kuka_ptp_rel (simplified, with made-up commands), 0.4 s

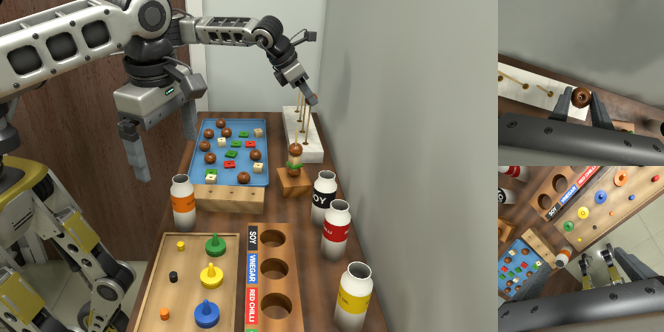R joints 111 25 -92 77 -70 97 -113, 496 -100 261, 1 9 -100, -24 -97 -9, 110. L joints 94 45 -88 61 -112 67 41, 668 395 175, 55 20 -81, 35 -94 0, 31. Torso joints 393. Base. Camera 743 -558 551, -21 82 -53, 97 25 0

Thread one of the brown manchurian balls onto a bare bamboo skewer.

L: PTP_REL {A1 -3.84, A2 1.01, A3 -0.83, A4 2.12, A5 -2.01, A6 -3.64, A7 2.97}
L: GRIP(27.3)
